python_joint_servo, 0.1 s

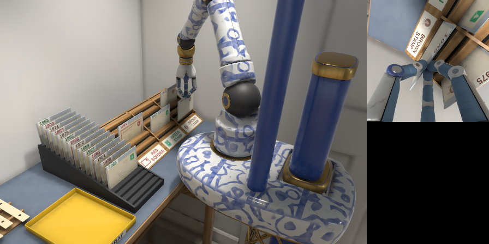R joints 39 32 -1 102 -3 44 -38, 415 -313 157, -1 -5 -100, 100 0 -1, 0, tips 0 -10 146, 5 4 146, -6 4 146. Torso joints 580. Base. Camera -192 815 704, 42 -77 -47, -87 -49 3
arm.servo_j([0.685, 0.554, -0.015, 1.788, -0.056, 0.773, -0.657])
arm.gripper.move(0.000)
arm.move_thumb(0.000, -0.010, 0.146)
arm.move_index(0.005, 0.004, 0.146)
arm.move_middle(-0.006, 0.004, 0.146)
torso.move(0.580)
base.move(0.000, 0.000, 0.000)

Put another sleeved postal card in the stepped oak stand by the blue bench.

arm.servo_j([0.681, 0.554, -0.017, 1.793, -0.060, 0.764, -0.652])
arm.move_thumb(0.000, -0.002, 0.142)
arm.move_index(-0.005, -0.003, 0.139)
arm.move_middle(0.004, -0.002, 0.139)
